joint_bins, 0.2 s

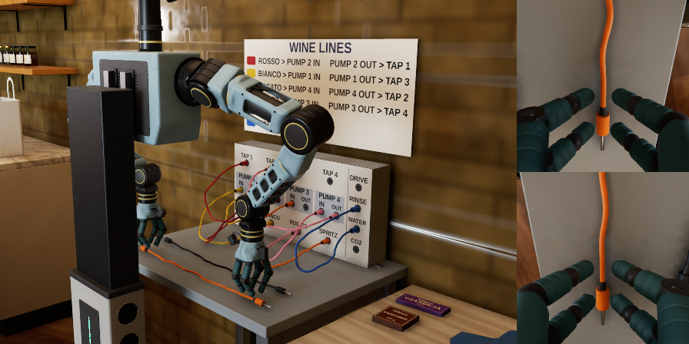R joints 40 73 -117 123 19 -48 85, 157 -282 39, 0 0 -100, 100 0 0, 15, tips 19 -16 131, 19 16 131, -19 15 131, -19 -15 131. L joints 3 61 -76 124 17 -65 76, 158 210 40, 0 0 -100, -100 -1 0, 15, tips 19 16 131, 19 -16 131, -19 -16 131, -19 15 131. Torso joints 932. Base. Camera -831 -1365 663, 67 72 -21, 73 -68 1

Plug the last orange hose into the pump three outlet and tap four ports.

124 119 129 118 126 131 133 35 128 128 128 128 128 128 128 128 128 128 128 128 131 120 123 116 127 132 128 35 128 128 128 128 128 128 128 128 128 128 128 128 128 128 128 128
